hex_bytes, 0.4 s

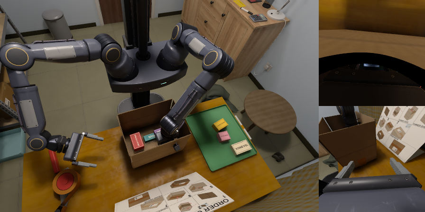R -223 763 221, 90 42 -7, -7 0 -100, 108. L 92 890 320, 0 100 0, -93 0 -37, 59. Base. Camera 918, 6 85 52, 100 -7 0

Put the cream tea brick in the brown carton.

8008008008008008000528008053AE800800800768800800800
